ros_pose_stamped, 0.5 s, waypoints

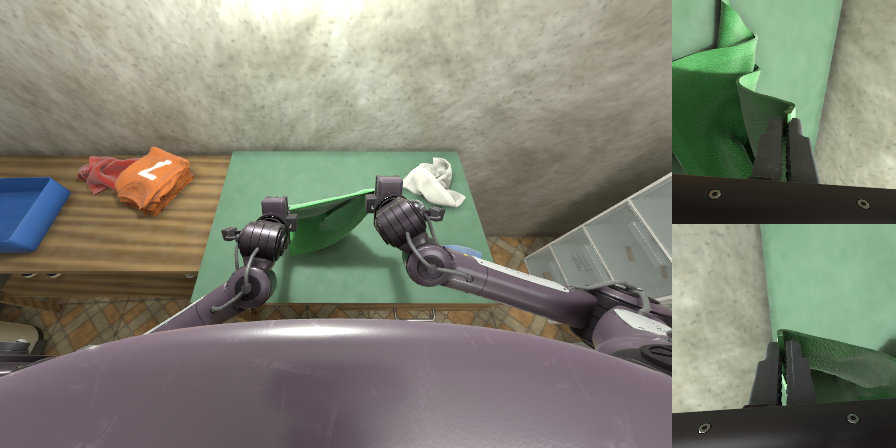R 493 -107 238, 78 1 -62, -62 -1 -78, 4. L 468 130 189, 74 0 -67, 67 1 74, 4. Base. Head 0 60. Camera 120 0 731, 50 0 -87, 0 -100 0
right_pose: {position: {x: 0.4926, y: -0.1066, z: 0.2380}, orientation: {x: -0.641, y: 0.632, z: -0.306, w: 0.310}}
right_gripper: {position: 0.0038}
left_pose: {position: {x: 0.4684, y: 0.1298, z: 0.1889}, orientation: {x: 0.643, y: 0.648, z: 0.288, w: 0.288}}
left_gripper: {position: 0.0036}
base: {forward: 0.0000, left: 0.0000, turn_left: 0.000}
head: {pan: -0.002, tilt: 1.048}

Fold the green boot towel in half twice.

right_pose: {position: {x: 0.5180, y: -0.1079, z: 0.3112}, orientation: {x: -0.626, y: 0.619, z: -0.335, w: 0.337}}
right_gripper: {position: 0.0000}
left_pose: {position: {x: 0.5084, y: 0.1318, z: 0.2826}, orientation: {x: 0.622, y: 0.628, z: 0.332, w: 0.331}}
left_gripper: {position: 0.0020}
base: {forward: 0.0001, left: 0.0000, turn_left: 0.000}
head: {pan: -0.003, tilt: 1.048}
